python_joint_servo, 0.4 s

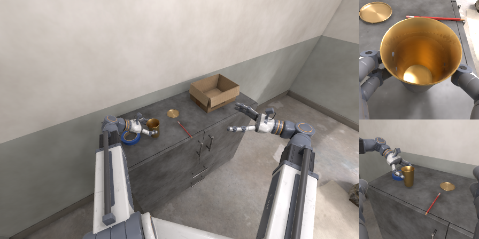R joints 22 93 67 86 -98 -1, 559 -114 293, 23 97 -7, 97 -23 5, 126, tips 0 -75 146, 12 74 147, -12 74 147. L joints 35 83 72 56 -79 0, 590 303 92, 57 -60 -57, -72 -69 1, 61, tips 0 41 145, 12 -39 146, -12 -36 147. Torso joints 678. Camera 41 18 752, 69 15 -70, 22 -98 0
right.servo_j([0.382, 1.619, 0.067, 1.507, -1.718, -0.014])
right.gripper.move(0.126)
right.move_thumb(0.000, -0.075, 0.146)
right.move_index(0.012, 0.074, 0.147)
right.move_middle(-0.012, 0.074, 0.147)
left.servo_j([0.609, 1.455, 0.072, 0.979, -1.382, -0.006])
left.gripper.move(0.061)
left.move_thumb(0.000, 0.041, 0.145)
left.move_index(0.012, -0.039, 0.146)
left.move_middle(-0.012, -0.036, 0.147)
torso.move(0.678)

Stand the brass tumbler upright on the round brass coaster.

left.servo_j([0.491, 1.521, 0.098, 0.951, -1.223, 0.189])
left.gripper.move(0.047)
left.move_thumb(0.000, 0.027, 0.144)
left.move_index(0.012, -0.028, 0.145)
left.move_middle(-0.012, -0.026, 0.145)
